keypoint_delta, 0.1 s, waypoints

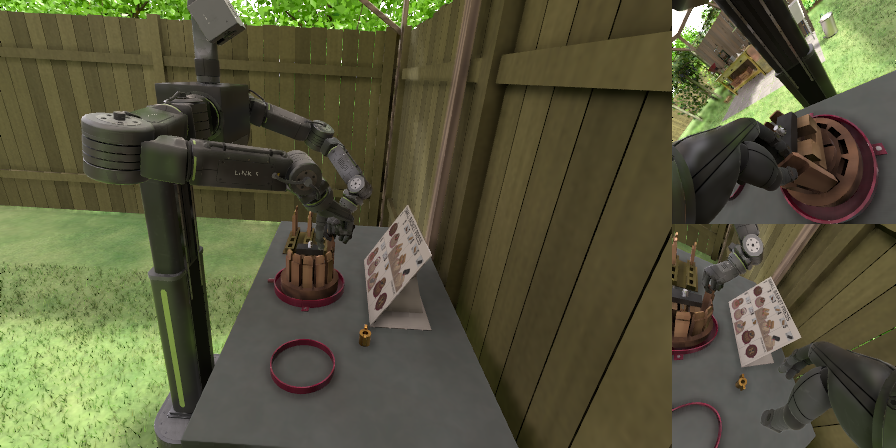R 10 346 713, 0 100 1, 79 -1 62, 50, tips 13 8 105, 20 70 105, 5 71 105, -8 33 55, -17 32 50. L 10 525 1116, 0 100 0, 89 0 46, 5, tips 12 -30 105, 20 -48 105, 5 -47 105, -9 -35 50, -18 -35 45. Base. Camera 715, 2 39 92, 100 -5 0

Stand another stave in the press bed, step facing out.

R500500500498500496503500503t500500500i500500500m501500500r500500500l499500499 L496504498497500498505500503t501493498i499503499m500503499r501501501l500501501 B500500500
